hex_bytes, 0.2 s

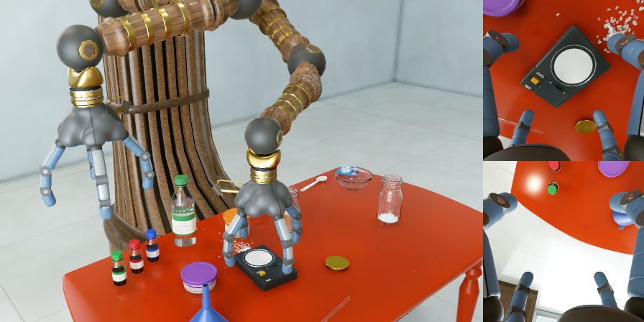R -291 414 901, 0 100 0, 36 0 -93, 170, tips 0 -94 179, 95 0 179, 0 95 179, -95 1 179. L 44 625 1015, 0 100 0, -52 1 86, 163, tips 0 91 179, 91 0 179, 0 -92 179, -92 0 178. Camera 689, -1 37 93, 100 2 0

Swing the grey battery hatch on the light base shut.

80080080080080080021D800800800800800800800800800800800800800801638800800800297800800800800800800800800800800800800
